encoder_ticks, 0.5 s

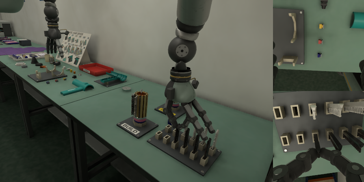R joints 90 71 -126 105 -58 -13 -149, 400 -458 96, 0 -9 -100, 1 -100 9, 0, tips 0 -9 144, 23 98 133, 0 7 146, -23 97 134. L joints -46 120 9 115 -45 3 -139, 402 437 183, 0 0 -100, 0 -100 0, 126, tips 0 76 145, 23 -74 147, 0 -74 147, -23 -74 147. Torso joints 824. Base. Camera -48 -697 404, 67 64 -38, 70 -71 4
3075,2855,609,3240,1392,1898,351,0,0,-9,144,23,98,133,0,7,146,-23,97,134,1524,3413,2152,3359,1535,2082,470,126,0,76,145,23,-74,147,0,-74,147,-23,-74,147,824,0,0,2048

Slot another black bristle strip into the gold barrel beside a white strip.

3156,2901,668,3305,1246,1932,504,0,0,-2,142,23,86,141,0,-2,142,-23,86,141,1524,3413,2152,3358,1535,2082,470,126,0,76,145,23,-74,147,0,-74,147,-23,-74,147,824,0,0,2048
